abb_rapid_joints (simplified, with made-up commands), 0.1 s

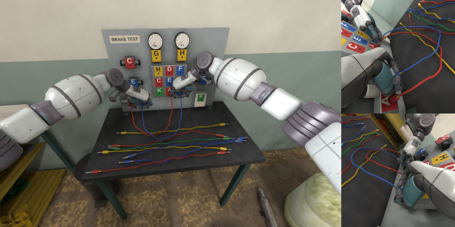R joints 108 29 -66 67 95 -65 -67, 947 -89 135, 32 1 -95, -1 100 0, 0, tips 24 43 133, 27 70 136, 9 56 79. L joints 104 35 -68 73 91 -58 -60, 931 134 78, 32 4 -95, -12 99 0, 0, tips 24 -43 134, 27 -70 136, 9 -56 79. Torso joints 314. Base. Head -3 38. Camera 255 -4 556, 79 -3 -62, -4 -100 0
T_ROB_R: MoveAbsJ [108.4,29.4,-65.6,67.2,94.6,-65.5,-66.8], v10, fine, tool0;
T_ROB_R: g_MoveTo 0.0;
T_ROB_R: Set_thumb [24.3,42.9,133.2];
T_ROB_R: Set_index [27.0,70.4,136.1];
T_ROB_R: Set_middle [9.0,55.9,78.6];
T_ROB_L: MoveAbsJ [104.4,35.3,-67.9,73.2,91.1,-58.4,-60.1], v10, fine, tool0;
T_ROB_L: g_MoveTo 0.1;
T_ROB_L: Set_thumb [23.9,-42.6,133.6];
T_ROB_L: Set_index [27.1,-70.2,135.8];
T_ROB_L: Set_middle [8.9,-56.0,78.6];
Set_torso [314.1];
Set_base [0.0,0.0,0.0];
Set_head [-2.5,38.1];

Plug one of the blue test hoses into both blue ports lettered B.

T_ROB_R: MoveAbsJ [110.2,26.6,-65.7,61.1,97.0,-70.0,-67.6], v300, fine, tool0;
T_ROB_R: Set_thumb [25.3,49.9,130.3];
T_ROB_R: Set_index [29.0,63.4,132.1];
T_ROB_R: Set_middle [9.0,55.9,78.5];
T_ROB_L: MoveAbsJ [106.1,32.8,-68.0,67.3,95.3,-63.0,-61.5], v300, fine, tool0;
T_ROB_L: g_MoveTo 0.4;
T_ROB_L: Set_thumb [24.6,-47.9,131.5];
T_ROB_L: Set_index [28.1,-63.9,132.0];
Set_torso [315.3];
Set_base [0.2,0.0,0.0];
